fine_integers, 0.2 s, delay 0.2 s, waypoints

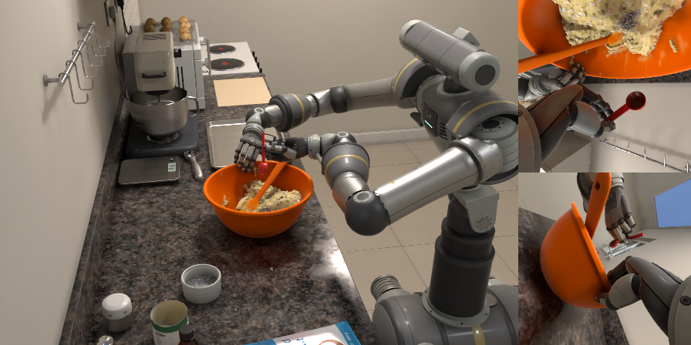R 634 -161 1018, 44 56 -71, -10 81 57, 0, tips 13 30 104, 17 41 105, 4 43 105, -11 47 102, -24 39 92. L 596 -41 1134, 89 23 40, -44 66 61, 8, tips 13 -28 105, 20 -48 105, 5 -49 105, -8 -36 47, -18 -35 43. Camera 766 1288 1769, -10 -88 -46, -99 13 -3
63416,-16117,101812,524,25431,8398,0,1258,2979,10418,1748,4083,10457,351,4347,10542,-1066,4740,10236,-2371,3929,9150,59631,-4075,113379,2827,11700,8604,752,1265,-2845,10462,2024,-4792,10541,529,-4922,10483,-816,-3625,4656,-1832,-3476,4279

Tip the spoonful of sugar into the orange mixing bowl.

63423,-16059,101911,559,25441,8414,0,1519,3960,10113,1668,3709,10302,393,3848,10267,-1026,4440,10127,-2303,3886,9134,59519,-1049,113379,3004,14807,8178,0,1466,-4050,10066,1915,-4166,10383,539,-4423,10266,-825,-3596,4668,-1806,-3477,4284
